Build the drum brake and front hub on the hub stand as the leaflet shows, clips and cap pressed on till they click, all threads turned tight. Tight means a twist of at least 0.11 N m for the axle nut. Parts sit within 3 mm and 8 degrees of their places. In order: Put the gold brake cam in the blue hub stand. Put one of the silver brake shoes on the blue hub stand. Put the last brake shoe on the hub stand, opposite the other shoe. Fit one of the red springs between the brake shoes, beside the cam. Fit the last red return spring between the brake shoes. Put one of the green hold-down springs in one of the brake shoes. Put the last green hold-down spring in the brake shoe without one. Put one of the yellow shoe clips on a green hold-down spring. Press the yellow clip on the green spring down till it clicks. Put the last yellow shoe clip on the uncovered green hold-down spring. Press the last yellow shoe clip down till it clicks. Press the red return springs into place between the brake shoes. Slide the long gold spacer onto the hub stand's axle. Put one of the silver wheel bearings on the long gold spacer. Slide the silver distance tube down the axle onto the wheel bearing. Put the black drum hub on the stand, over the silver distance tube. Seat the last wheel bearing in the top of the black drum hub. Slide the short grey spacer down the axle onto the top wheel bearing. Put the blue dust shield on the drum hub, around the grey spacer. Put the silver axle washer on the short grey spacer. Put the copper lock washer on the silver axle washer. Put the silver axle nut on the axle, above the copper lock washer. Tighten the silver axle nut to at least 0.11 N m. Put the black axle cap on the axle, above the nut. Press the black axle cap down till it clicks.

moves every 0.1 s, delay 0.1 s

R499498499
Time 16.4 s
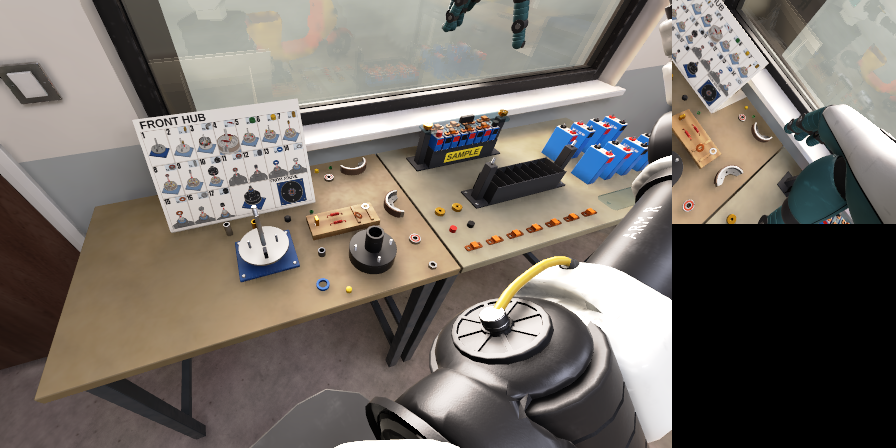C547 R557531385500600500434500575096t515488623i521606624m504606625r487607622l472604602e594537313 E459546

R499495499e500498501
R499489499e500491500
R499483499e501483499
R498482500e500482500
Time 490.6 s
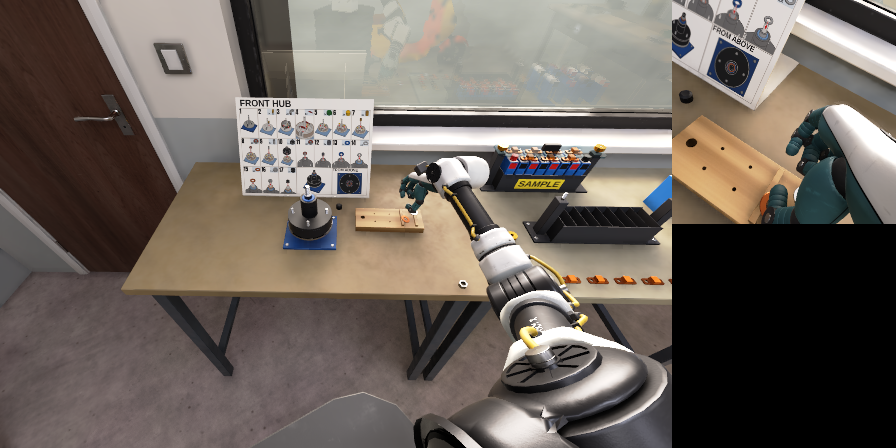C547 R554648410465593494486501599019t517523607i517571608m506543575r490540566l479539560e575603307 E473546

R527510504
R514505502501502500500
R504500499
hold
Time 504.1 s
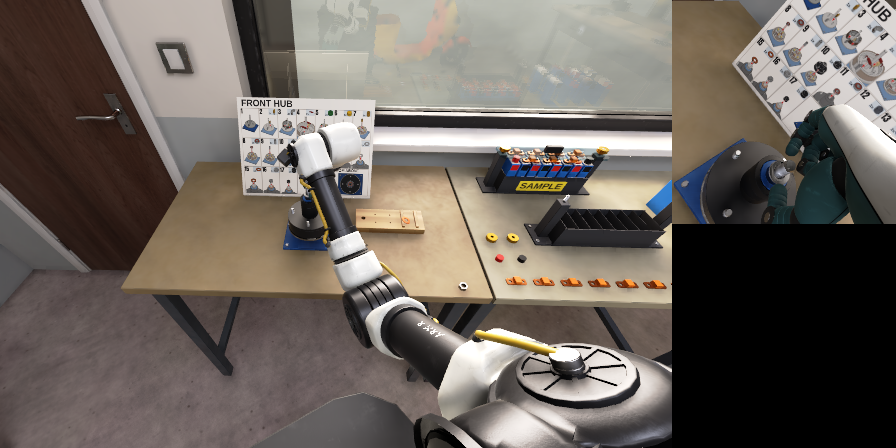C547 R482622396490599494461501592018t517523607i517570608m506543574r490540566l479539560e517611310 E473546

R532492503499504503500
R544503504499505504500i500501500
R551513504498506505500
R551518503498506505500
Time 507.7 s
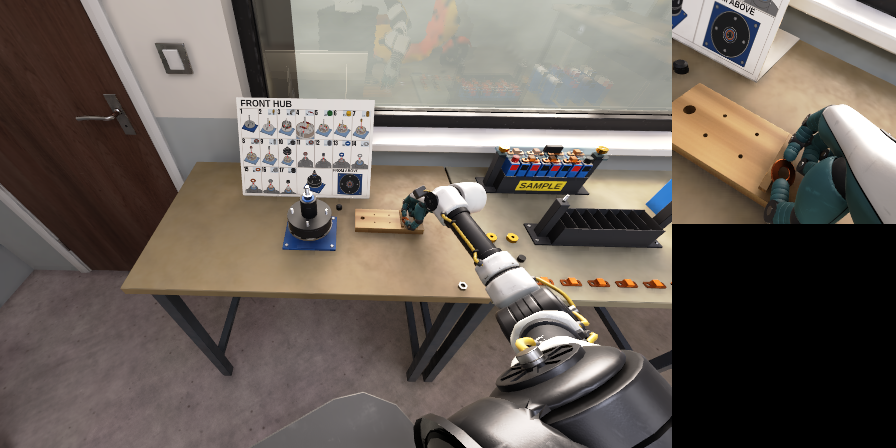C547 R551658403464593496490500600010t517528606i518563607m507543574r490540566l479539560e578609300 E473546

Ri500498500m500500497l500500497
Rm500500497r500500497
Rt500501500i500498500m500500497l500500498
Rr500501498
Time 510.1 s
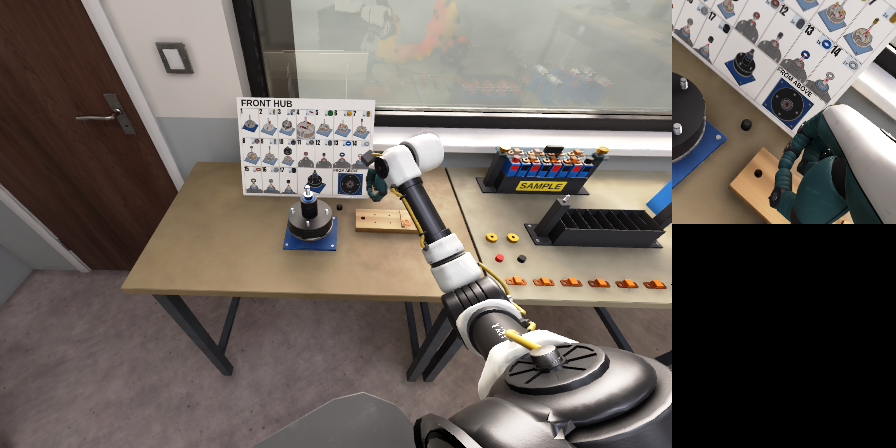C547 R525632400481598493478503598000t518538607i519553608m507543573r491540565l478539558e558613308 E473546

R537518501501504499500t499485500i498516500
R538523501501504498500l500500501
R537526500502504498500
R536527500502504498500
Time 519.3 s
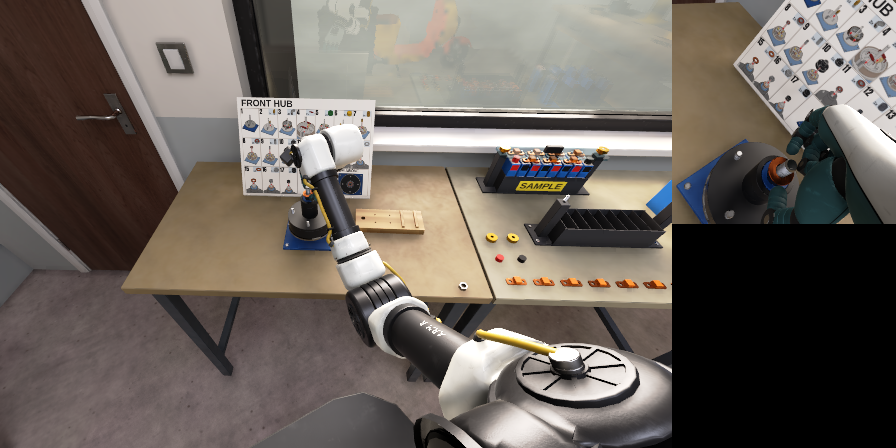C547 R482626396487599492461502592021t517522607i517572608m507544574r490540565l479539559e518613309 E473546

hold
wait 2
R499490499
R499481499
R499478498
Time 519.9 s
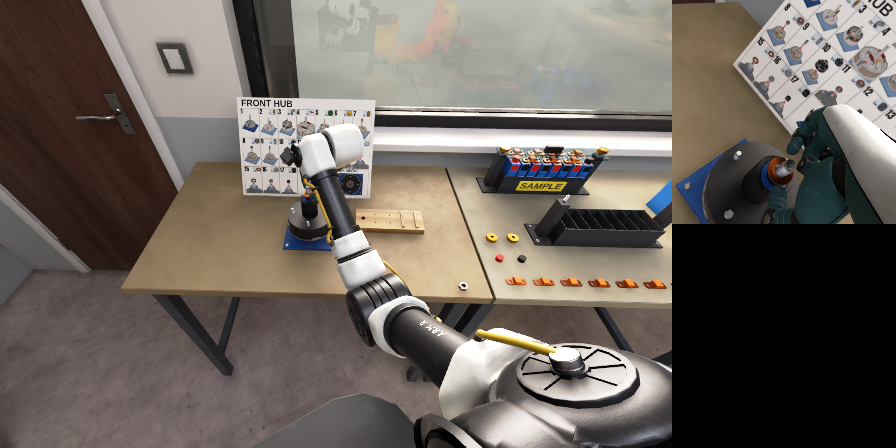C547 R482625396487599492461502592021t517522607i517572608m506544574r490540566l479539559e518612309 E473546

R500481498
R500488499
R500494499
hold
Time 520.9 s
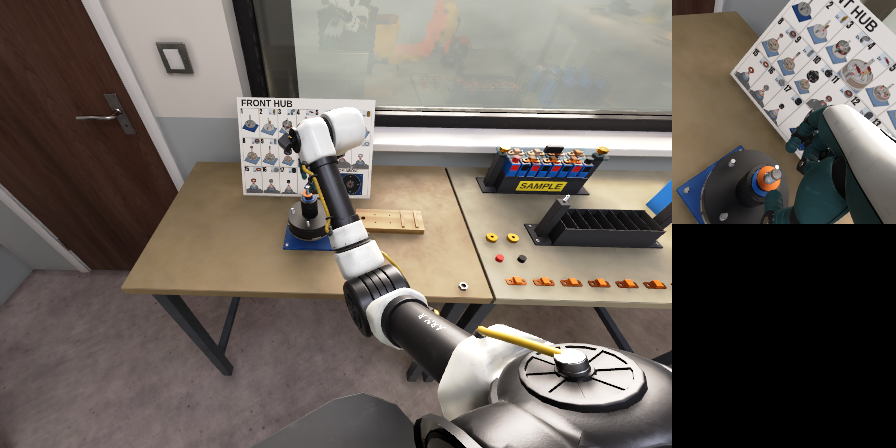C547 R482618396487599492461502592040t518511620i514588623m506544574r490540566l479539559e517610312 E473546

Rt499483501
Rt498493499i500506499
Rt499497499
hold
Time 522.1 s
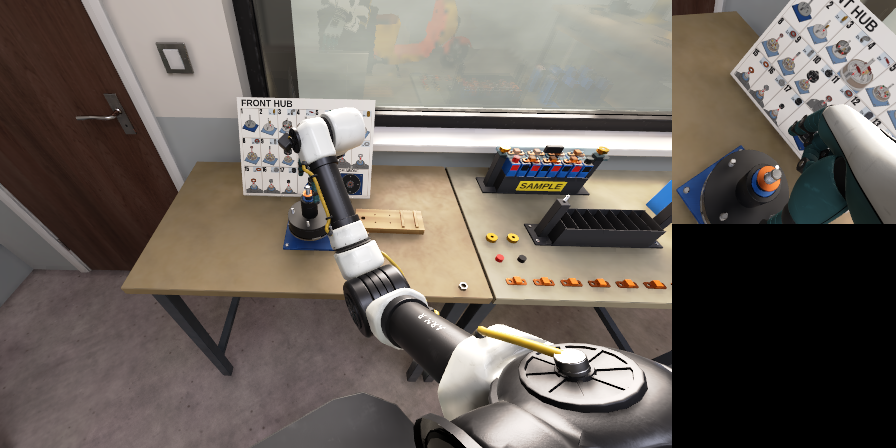C547 R483618396487599492460502592072t515488623i515606624m506544574r490540566l479539559e517610312 E473546

R537500483501476499500t500516501i500487501
R542502481501472499500t500512500i500489500
R544505479501471499500t500513500i500489500
R545507479501470499500t500515500i500489500
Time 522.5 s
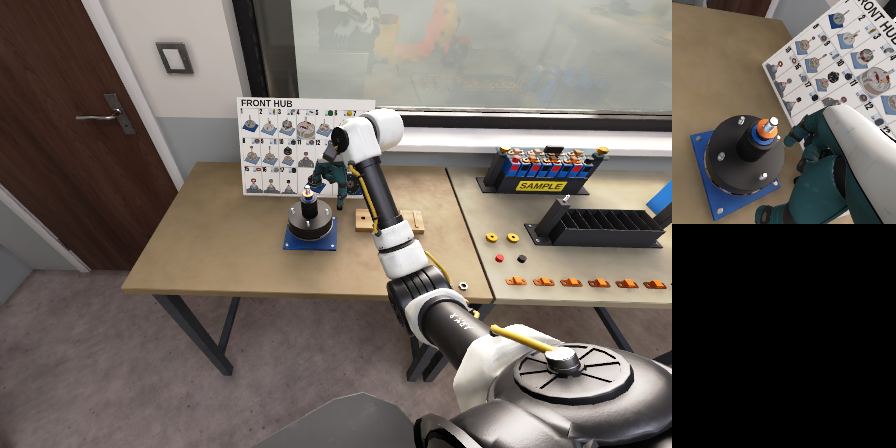C547 R498619389492599490431502572042t515509624i515588626m506544574r490540566l479539559e535612313 E473546

R544510478501470499500t500512500i500489500
R544512478502470499500t500509500i500489500
R544514478502470500500t500501500i500489500
R544514478501471500500t500502500i500494500
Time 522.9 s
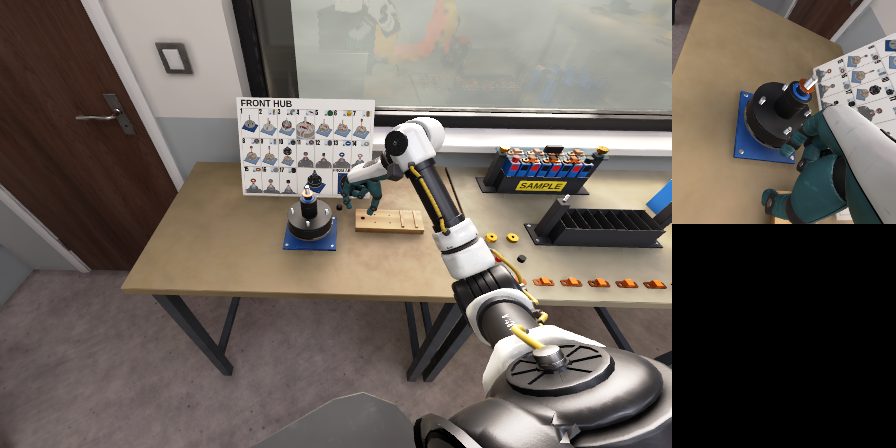C547 R519625380499600491405502532020t515523625i515572626m507544574r490540566l479539559e568607310 E473546

R545516477501471500500t500502499i500496499
R545517477502470500500t500512497i501489497m500500498r500500498l500500499
R545518477502470501500t500503499i500495499m500499500r500501500l501500500
R544518477501471501500t500508498i501491498m500500498r500500498l500500498
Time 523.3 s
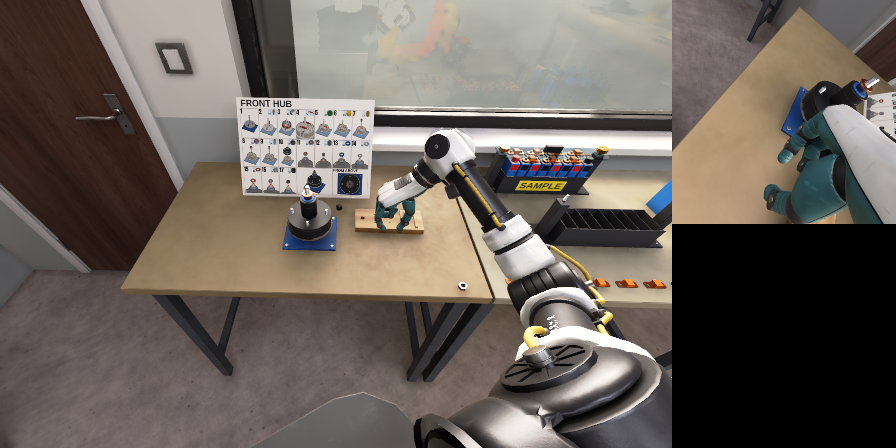C547 R535632372502600494400502495009t515529623i516564624m507544573r490540565l478539559e581600306 E473546

R543520477501471500500t500495502i500505502m500500501r500500501l500500501
R542520477502471500500
R542521476502470501500
R542520476501471501500i499502500
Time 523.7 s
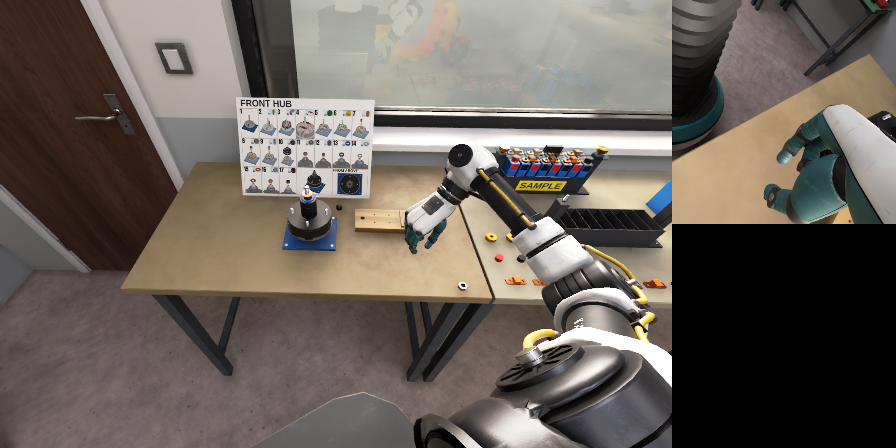C547 R554641363503600498411502454014t515526624i516567626m507544574r490540566l478539560e590594302 E473546

R541521476501471501500
R539520476501472501500
R532517479501476500500
R524511484501481500500
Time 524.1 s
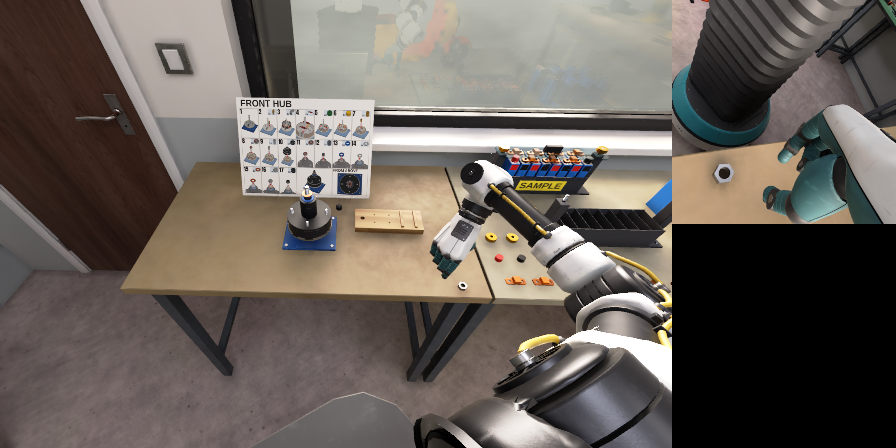C547 R571650353501600501437501423015t515525625i515568625m507544574r490540566l478539560e595592298 E473546

R512505491500489500500
R504501496
hold
hold
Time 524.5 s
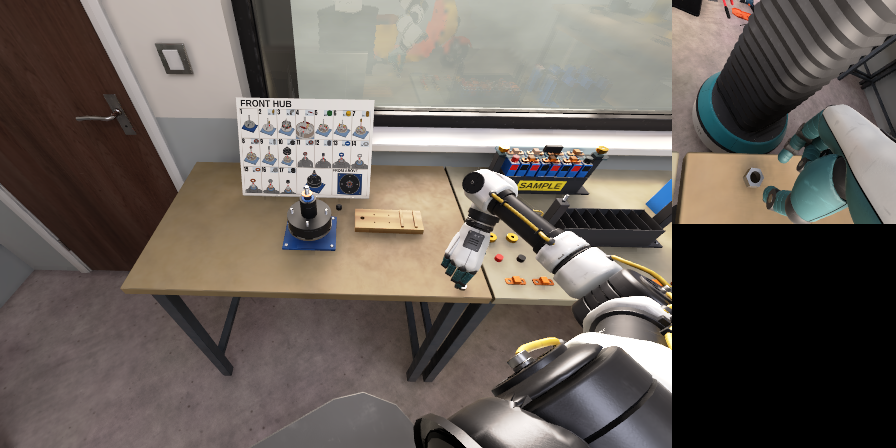C547 R576653350501600501448501415015t515525625i515568625m507544574r490540566l478539560e597592296 E473546

hold
hold
R500499499500507500500
R501501499500513500500
R503502499500517500500
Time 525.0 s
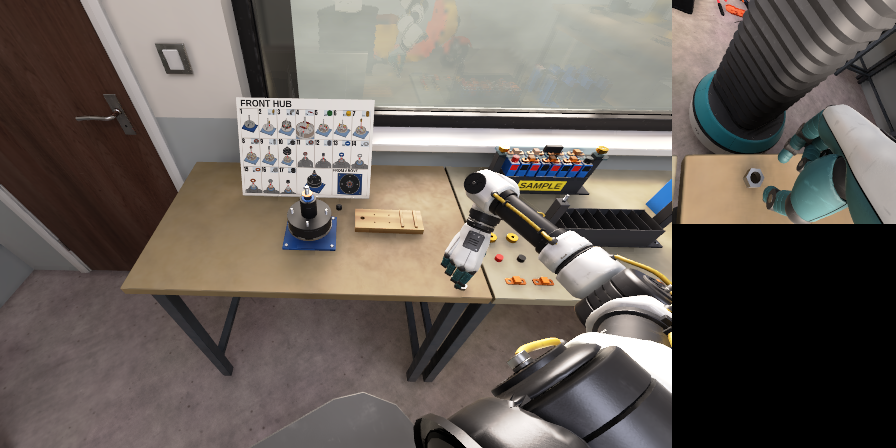C547 R576653350501600501442501418015t515525625i515568625m507544574r490540566l478539560e598591296 E473546

R502502499500518500500
R503501499500519500500
R502501499501518500500
R502501499501518500500
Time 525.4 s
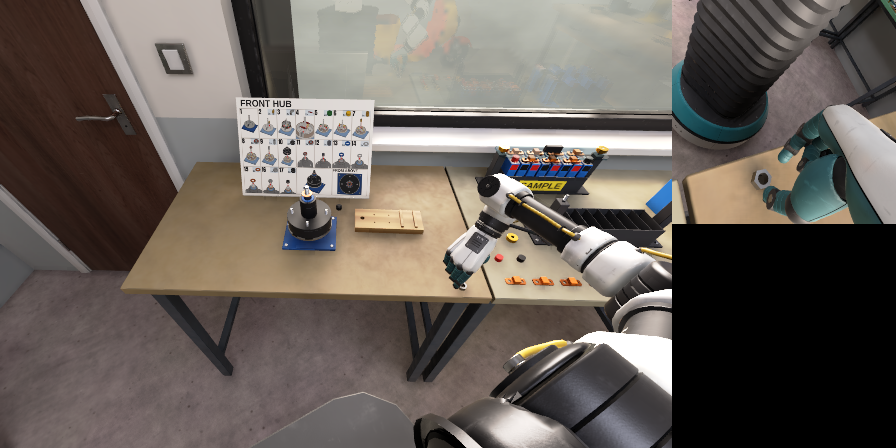C547 R577655350501600501421502439015t515525625i515568625m507544574r490540566l478539560e604581293 E473546

R502501498500518500500
R503502498500518500500
R502503499500517500500
R501505499500511500500
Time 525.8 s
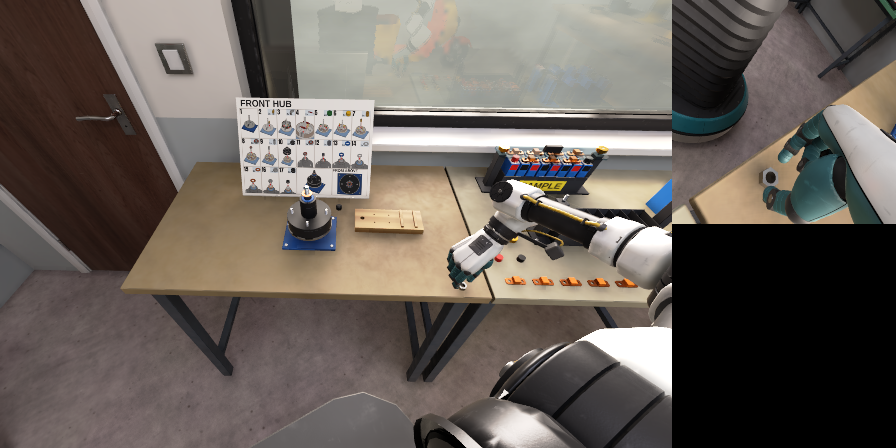C547 R579656350502600500409502458015t515525625i515568625m507544574r490540566l478539560e607573293 E473546

R500507499501505500500
R499505499501502500500
hold
hold
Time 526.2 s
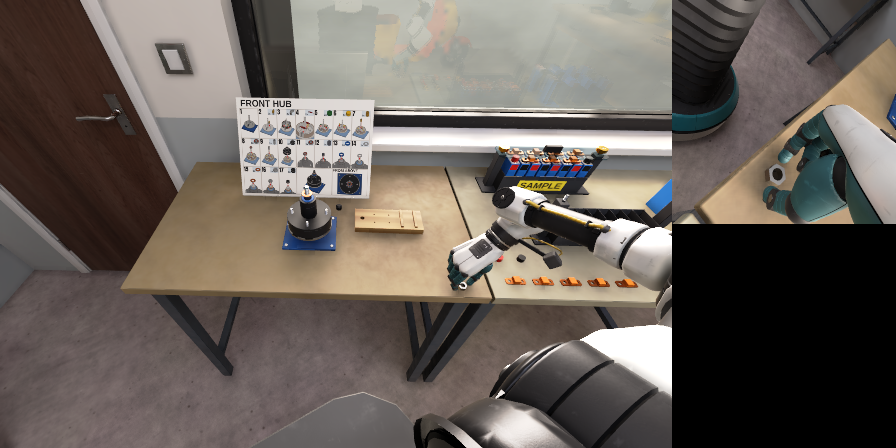C547 R579659350502600501406502466015t515525625i515568625m507544574r490540566l478539560e608571293 E473546

Rt500507500i500495500
hold
Rt500507500
Rt500506500i501495500
Rt500502499i500498499
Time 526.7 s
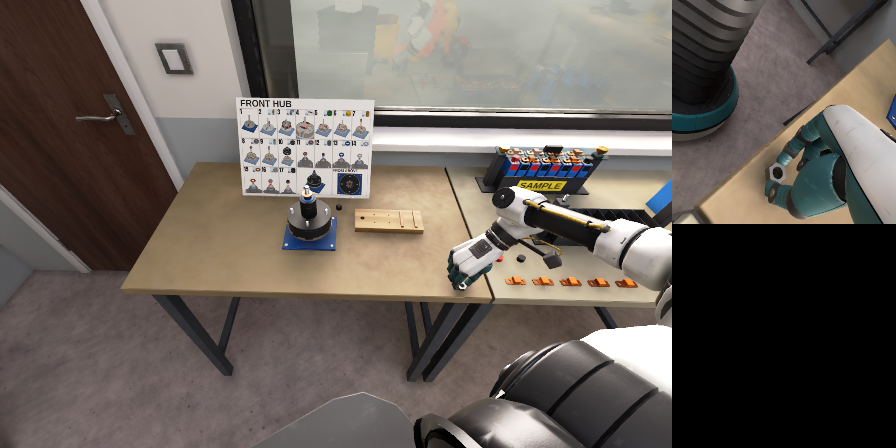C547 R579659350502600501406502466007t515531625i515564625m507544574r490540566l478539560e608571293 E473546

Rt500503499i500497499m500500499r500500499l501500499
Rm500500497r500500498l501500498
Rt500503499
Rr500501498l500500498
hold
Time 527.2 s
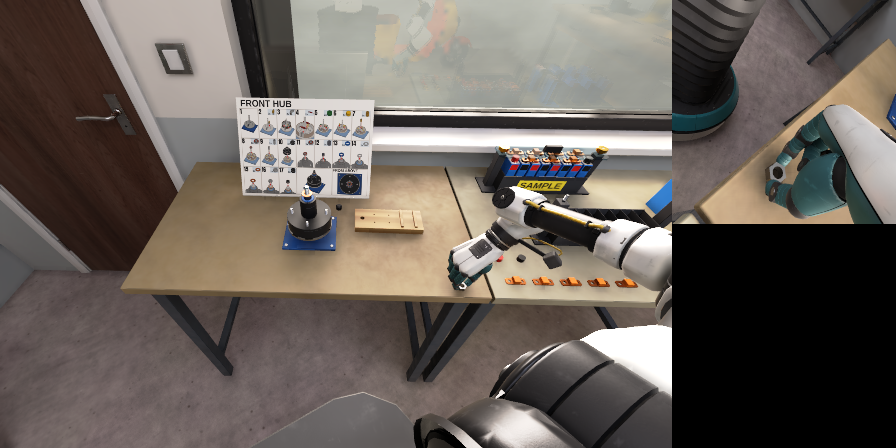C547 R579659350502600501406502466006t515532625i515563625m507544572r490540564l479539558e608571293 E473546

hold
R495490502
R488481507
R474476515
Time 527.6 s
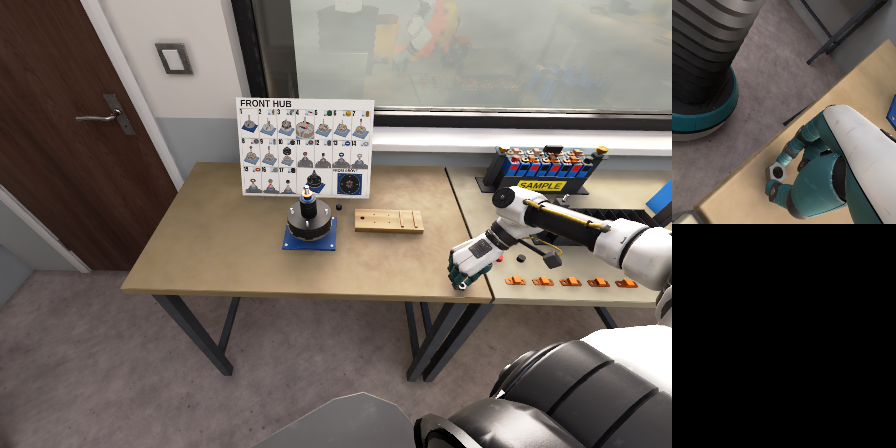C547 R578658350502600501406502466006t515532624i515563625m507544571r490541563l479539557e608571293 E473546

R462476521
R455475524
R454475524500501500500
R452474523500502500500
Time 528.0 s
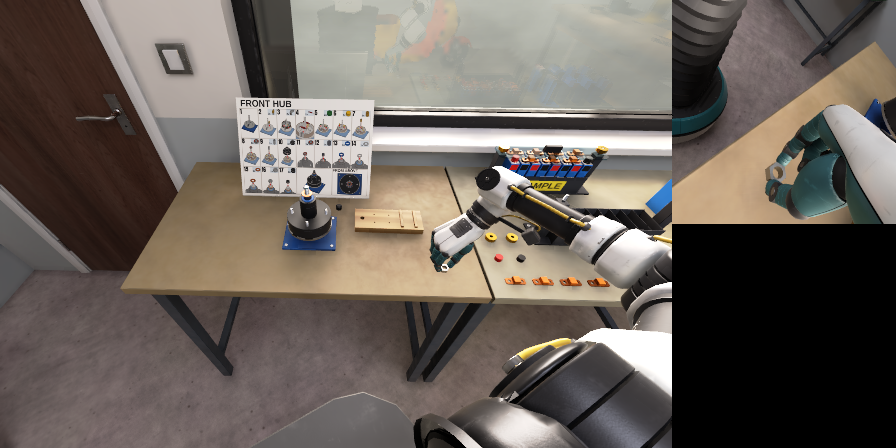C547 R565648359502600501406502466006t515532624i515563625m507544571r490541563l479539557e603581295 E473546

R453475522500502500500
R452474521500502500500
R452474521500502500500
R451474520500502500500
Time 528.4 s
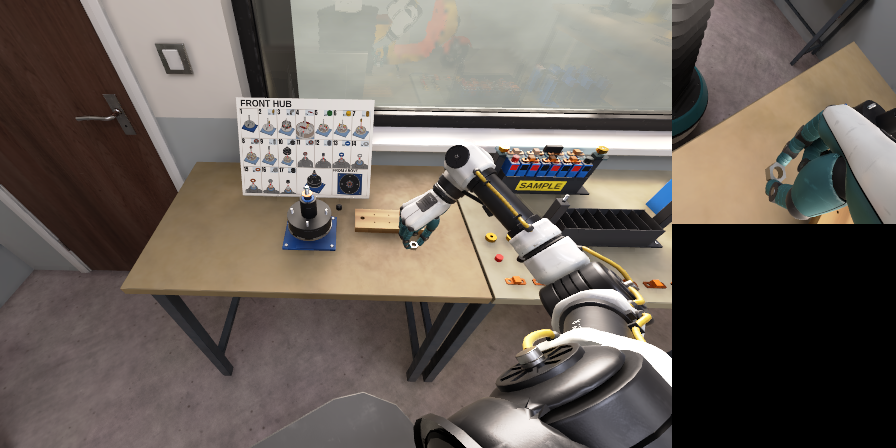C547 R545638368502600500405502468006t515532624i515563625m507544571r490541563l479539557e587597303 E473546

R452475520500503500500
R452475519501503500500
R452475519501503500500
R452476519501503500500
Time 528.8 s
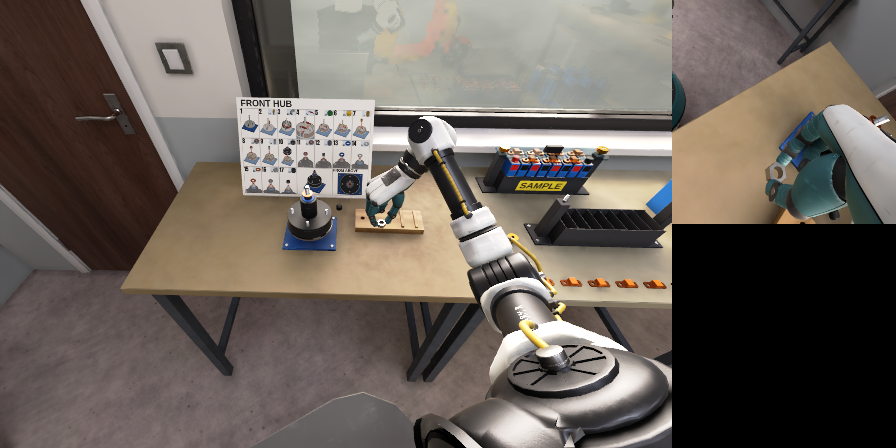C547 R525628377501600500404501472006t515532624i515563625m507544571r490541563l479539557e565603314 E473546

R451476519500503500500
R451476519500504499500
R451477518501504499500
R450480519501505500500
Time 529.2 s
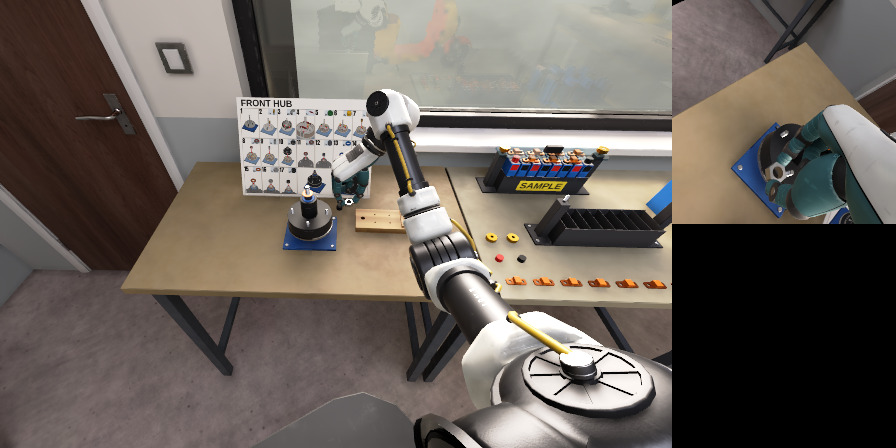C547 R505619386502600499403501477006t515532624i515563625m507544571r490541563l479539557e541599323 E473546

R452484519501505500500
R460490516501505500500
R471496512501504500500
R485500506
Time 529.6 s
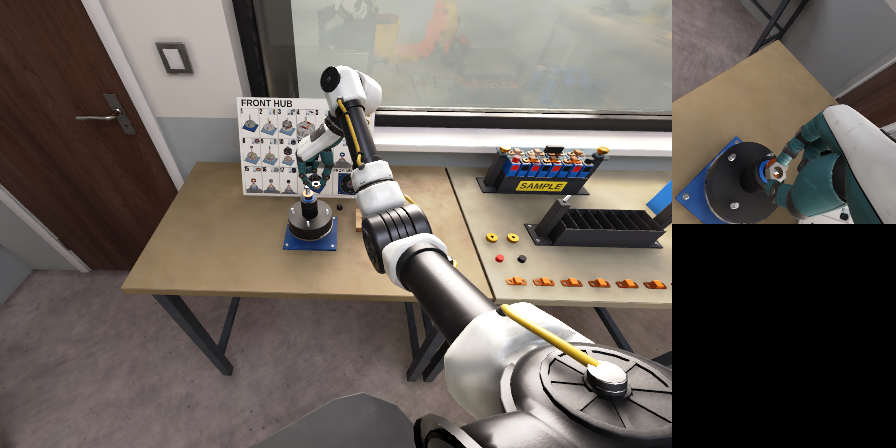C547 R486612394502600499401502483006t515532624i515563625m507544571r490541563l479539557e522589328 E473546

hold
hold
hold
hold
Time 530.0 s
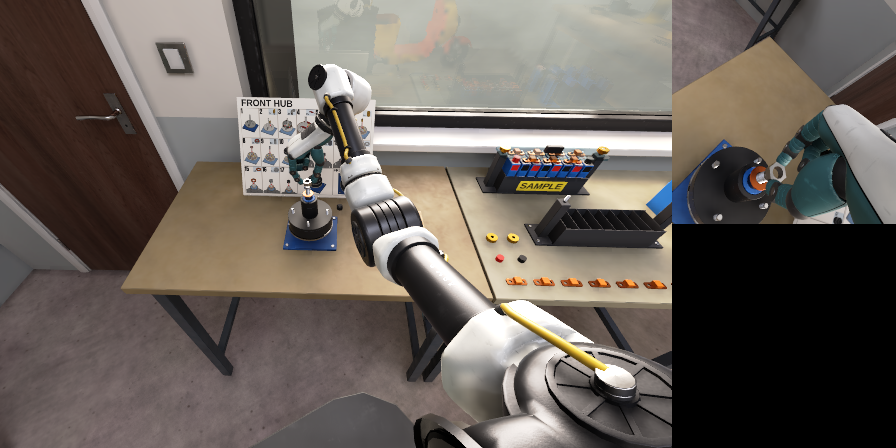C547 R482613396502600500401502485006t515532624i515563625m507544571r490541563l479539557e519586328 E473546

hold
R499502499501501500500
R499505498
R499506498
R499504498
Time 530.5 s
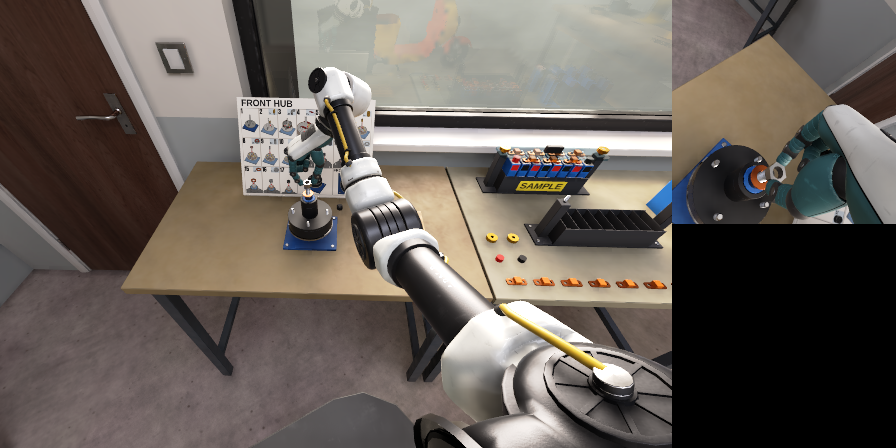C547 R482614396502600501401502486006t515532624i515563625m507544571r490541563l479539557e519587328 E473546

R500502498
hold
hold
hold
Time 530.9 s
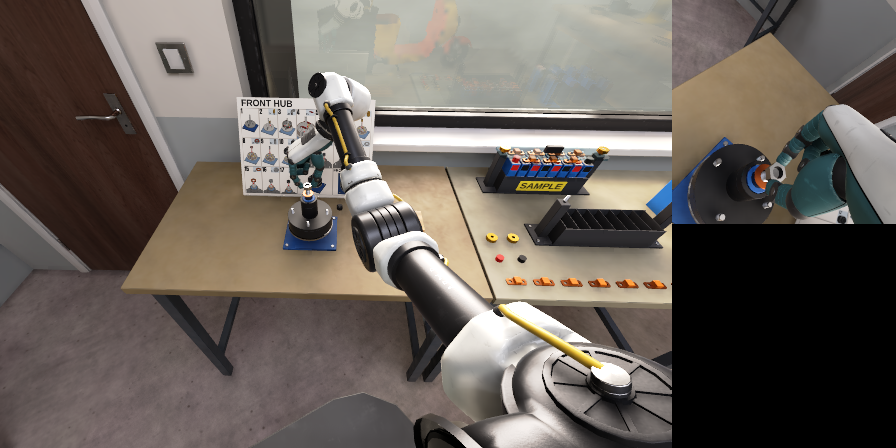C547 R482616396502600501401502486006t515532624i515563625m507544571r490541563l479539557e519588328 E473546

R500501499
R500504499
R500504498
hold
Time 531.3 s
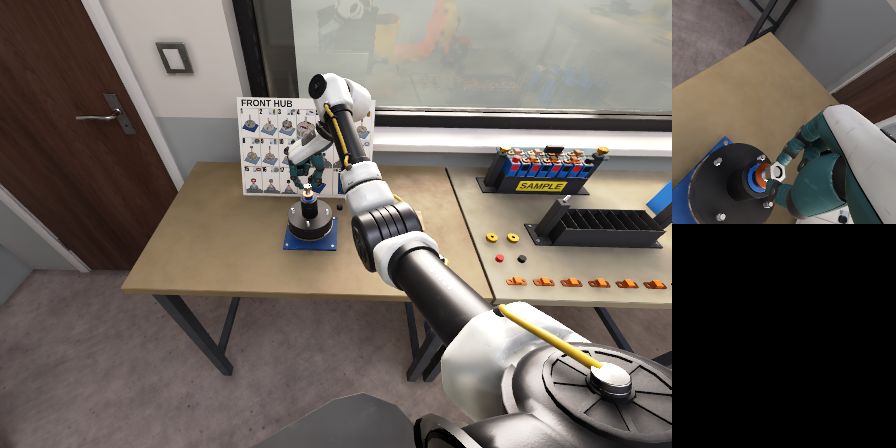C547 R482617396502600501401502486006t515532624i515563625m507544571r490541563l479539557e519588328 E473546

hold
R499498499500518500500t501504499i501495499m500500499r500500499
R499498499500537500500t501506498i501493498m500500497r500500498l500501498
R500499498500547500500t500507498i501493498r500500497
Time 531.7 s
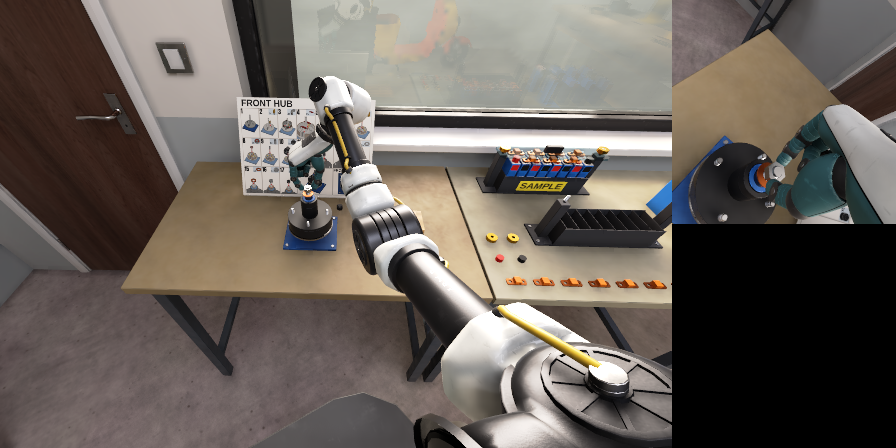C547 R482618396502600500400502495006t515532624i515563625m507544571r490541563l479539557e520591326 E473546

R500499498500550500500m500500497l501501498
R499498498500551500500t501507498m500500497r500500497l501501498
R499498499500552500500m500500497r500501498l500501498
R499499499500552500500
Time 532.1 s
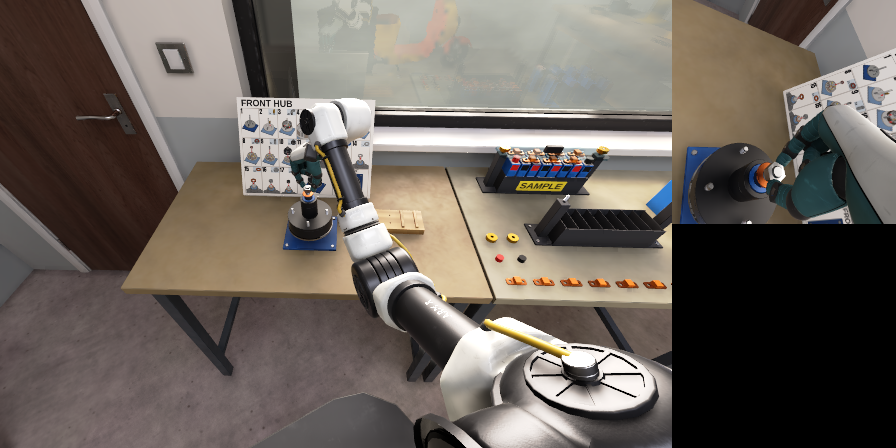C547 R482618396501600499421502561006t515532624i515562625m507544567r490541560l479541554e519606316 E473546

R499498499500552499500
R498498499500552499500
R498498499500552499500
R498498499500552499500
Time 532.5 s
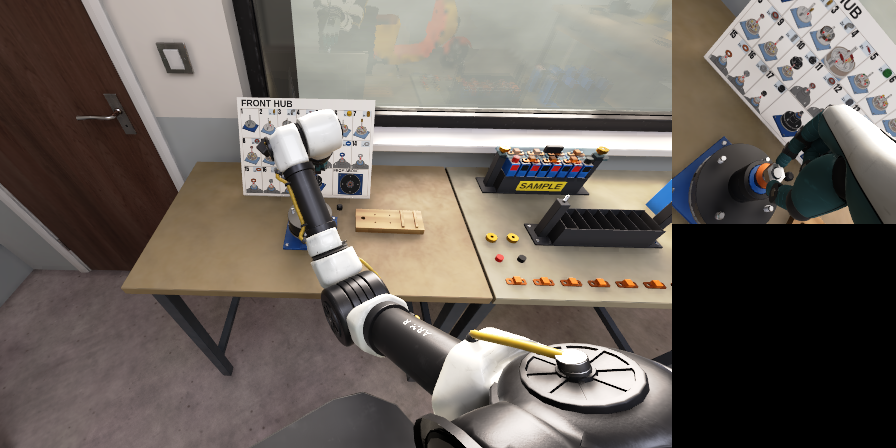C547 R482618396499600498485502599006t514531624i516561625m507544566r490542558l478541553e506609308 E473546

R499498500500552499500
R499498500500552499500
R498498500500552499500t504509498m500501499r500501499l500500499
R498498500500548499500
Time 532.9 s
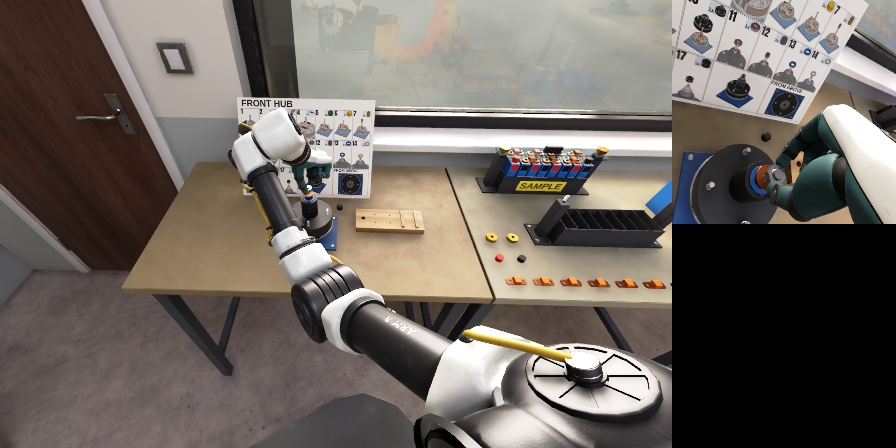C547 R483618396498600498557503582007t513531624i516561625m507544565r490542558l478541553e496601308 E473546

R499498500499543499500
R500498499499537500500
R500497499499524500500t506508498
hold
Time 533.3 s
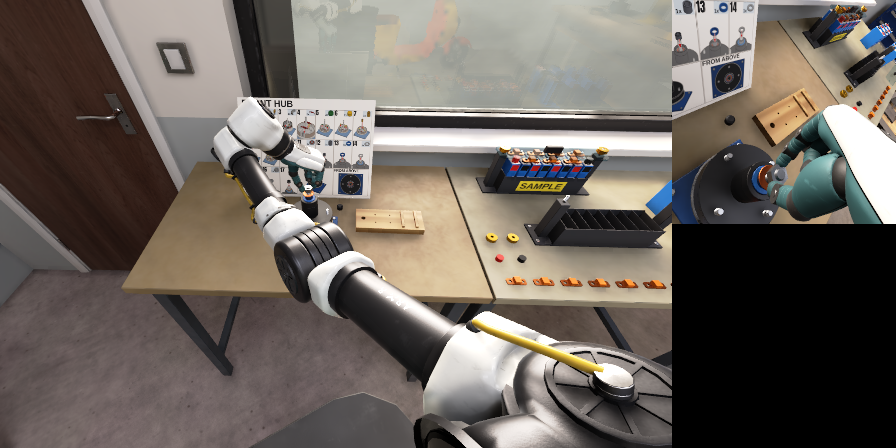C547 R482618396498600500595502532007t513531624i515561625m507545565r490543558l478541552e491585316 E473546

hold
hold
R500498499t501504499i500498499
Rt499500500i500499500
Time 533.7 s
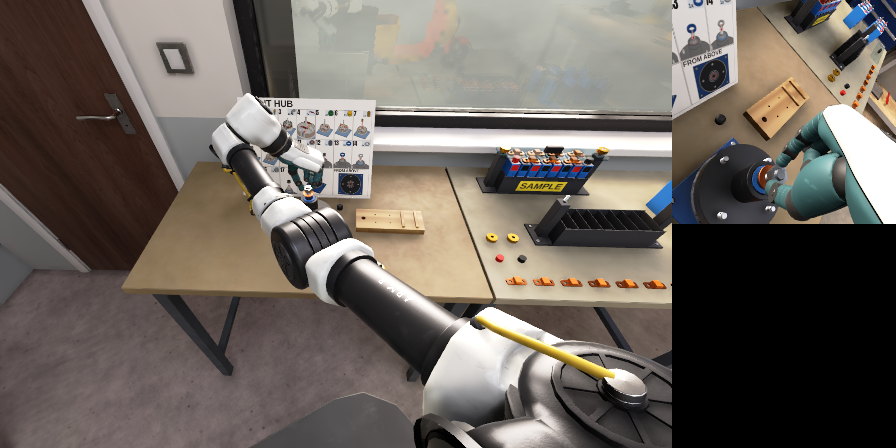C547 R482618396498600500597502524007t516531624i515561625m507545565r490543558l478541552e491582317 E473546

Rt499498500i500502500
Rt500496500i500504500
hold
Ri500502500
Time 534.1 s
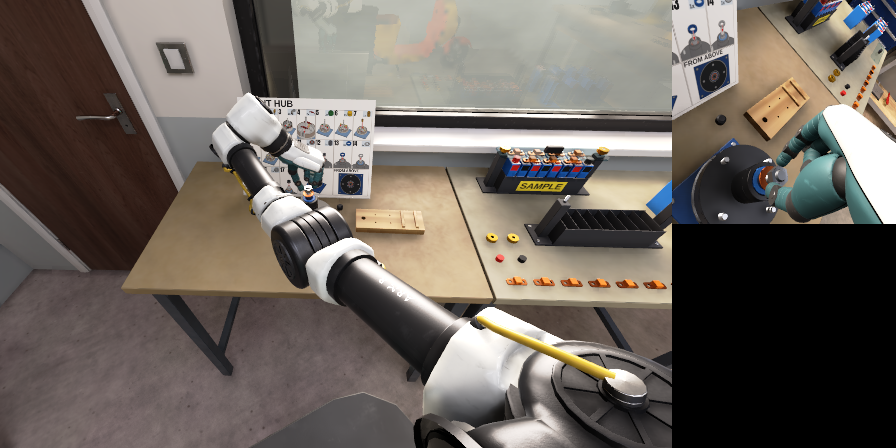C547 R482618396498600499597502524010t514529624i515564625m507545565r490543558l478541552e491582317 E473546

Ri500501500m500500502r500500502l500500502
Rm500497505r500498506l500500503
R499499498500492500500t500499500i499501500m500498505l501498505
R499499498500477500500m499500503r500500503l501498504
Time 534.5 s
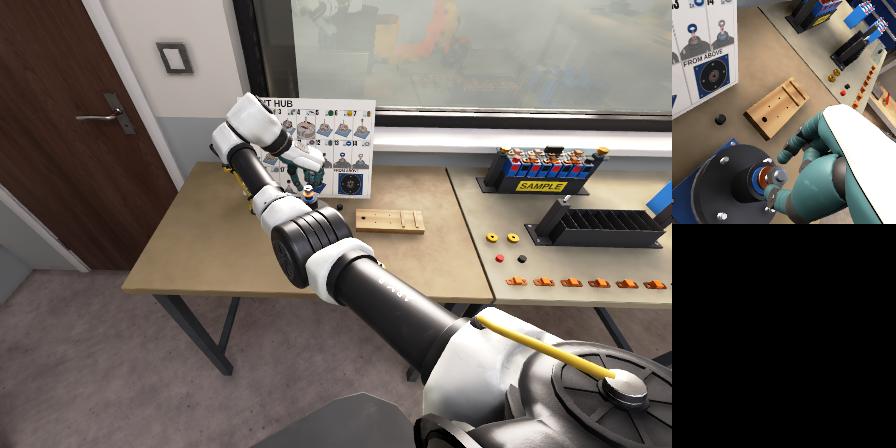C547 R482618396498600499597502526013t515527624i515566625m507543568r490541561l478541554e491582317 E473546

R500499498501465499500m499500502r500500502
R500498498501457499500m500500502r500500502l500500502
R500499498501451500500m500499503r500499503l500500502
R500499498500446500500m500500502r500499501
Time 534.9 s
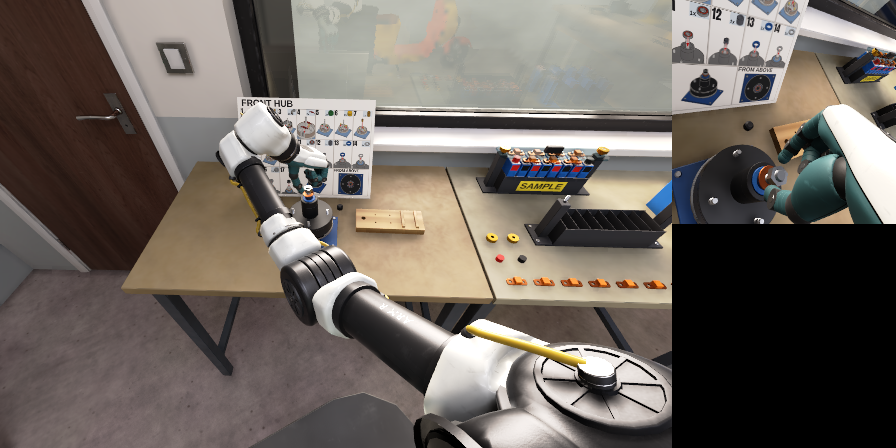C547 R482618396499600499570502571013t515526624i515567625m507542571r490541565l479539558e493596311 E473546

R500499498501444500500m500500502r500499501
R500498499501444500500m500501502
R500499498501444500500
R500498498501443500500
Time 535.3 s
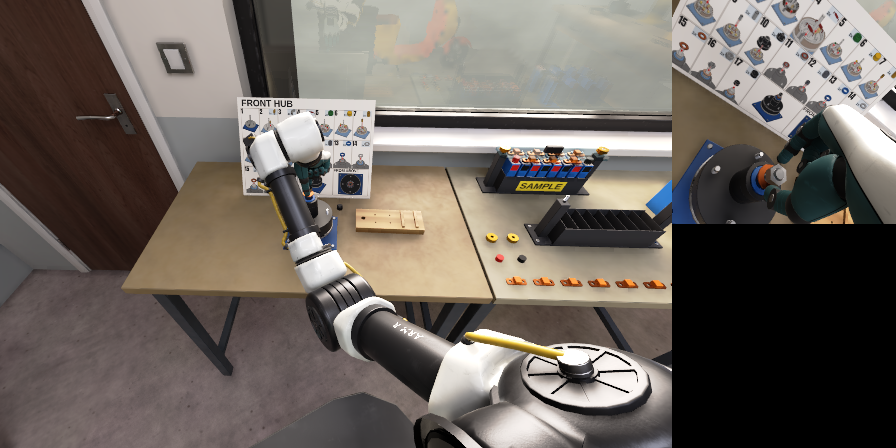C547 R482618396500600499498501600013t515526624i515567625m507543573r490540566l479539559e502608306 E473546

R499498498500443500500
R499499499500444500500
R499499499500444501500
R500498498499444501500
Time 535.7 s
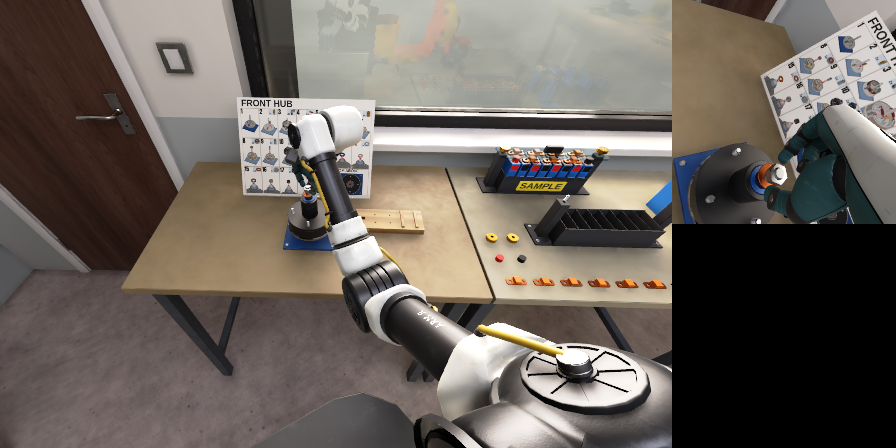C547 R482619396502600500425501566014t515526624i515567625m507543574r490540566l479539559e516608313 E473546

R500498498499444501500
R500498498499450501500
R500498498499460501500
R500497498499467501500
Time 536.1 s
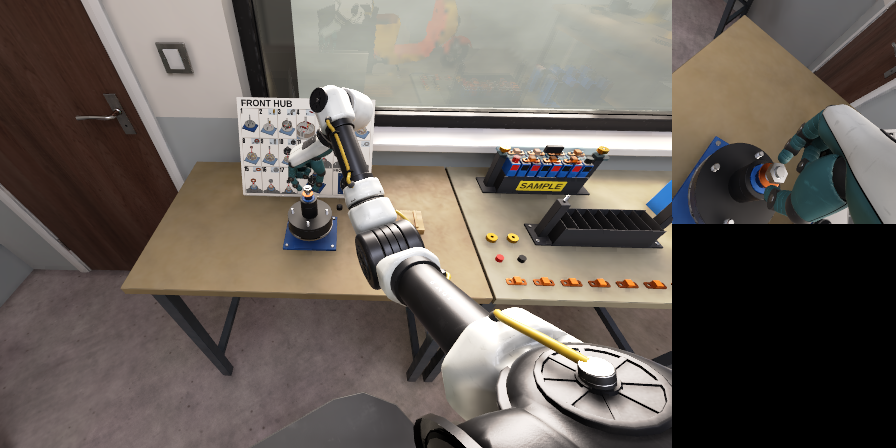C547 R482619396501600500400501498014t515526624i515567625m507543574r490540566l479539559e521595324 E473546

R500497498500471501500
R500497498500481500500
R500498498500492500500t500505500i500497500
hold
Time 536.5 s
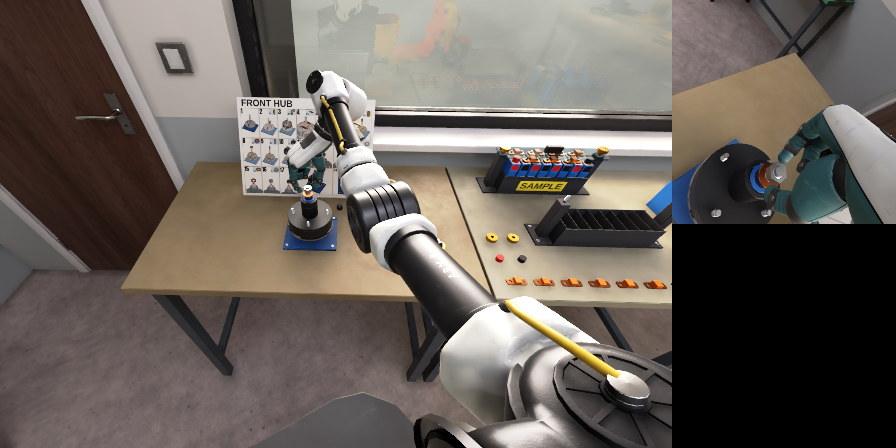C547 R482619396500600500407500464014t515526624i515567625m507543574r490540566l479539559e517580330 E473546

Rt500505500i500496500
Rt500504500i500496500
Rt500504500i500496500
Rt500501500i500499500
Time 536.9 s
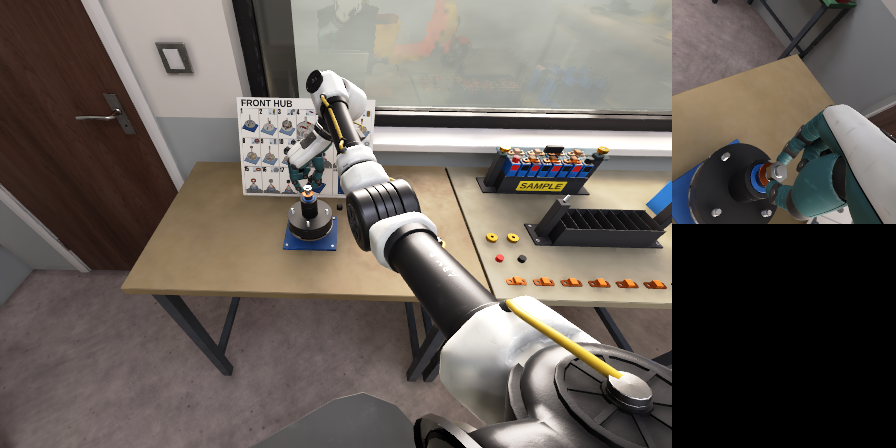C547 R482619396500600500407500464006t515532625i515563625m507543574r490540566l479539559e517579331 E473546

Rt501505498i501496498m500501499r500501499l500500499
Rt501507498i501494498m500500497r500500497l501500497
R500498498500502500500t501508498i501493498
R500498498500511500500m500500497r500500497
R500498498500522500500m500500497r500500497l500500498
R500498497500529500500m500500497l500500498
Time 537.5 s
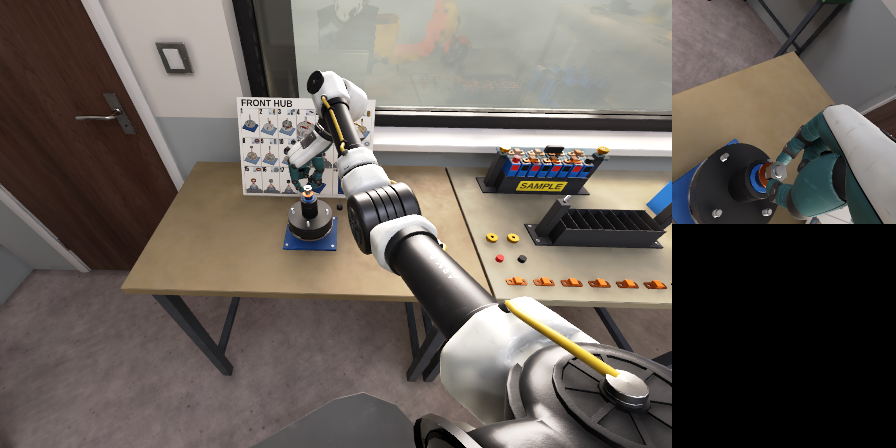C547 R482619396500600500405500470005t515533624i516562625m507543571r491540563l479539557e518582330 E473546

R499498497500533500500m500500497r500500497l500500498
R499498498500543500500
R499498498500552500500m500500497r499501498l500501498
R499498498500556500500
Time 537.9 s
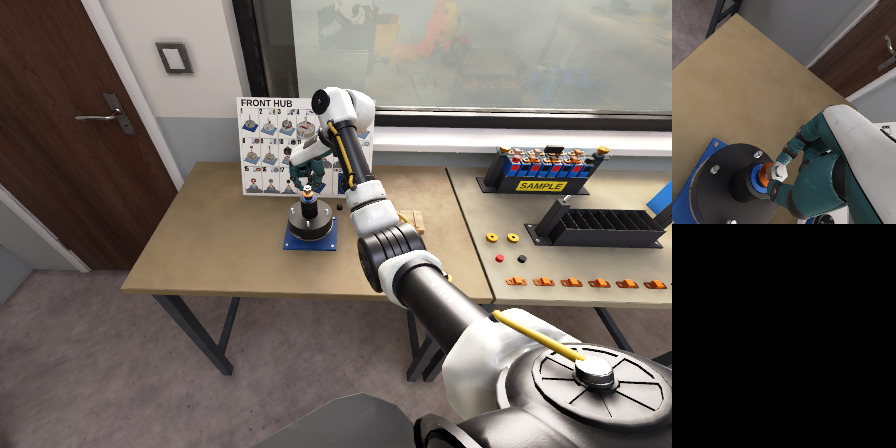C547 R482619395500600500402500519005t514533624i516562625m507544567r491540560l479539554e522599322 E473546

R498498498500556500500
R498498499500556499500t503507498m500501499r500501499l500501499
R498498499500556499500
R498498499500556499500
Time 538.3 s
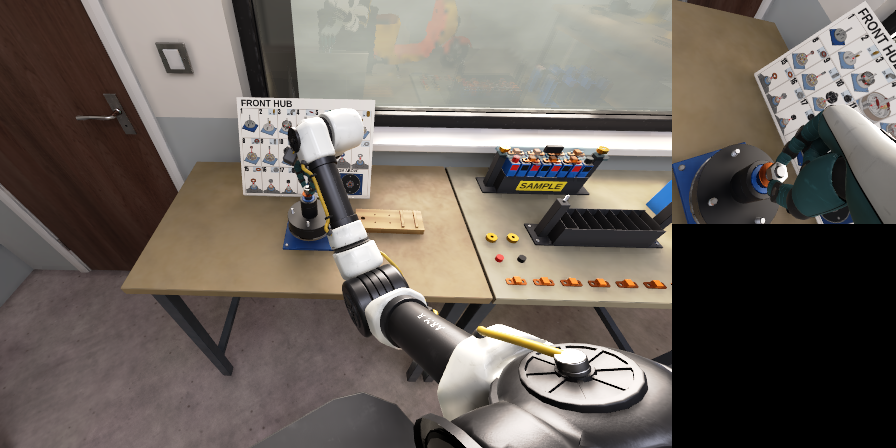C547 R482619396499600499446500584006t514532624i516562625m507544565r490541558l478541553e514610310 E473546

R499498499500556499500
R498498499500557498500
R498498499500557498500
R498498499500556499500
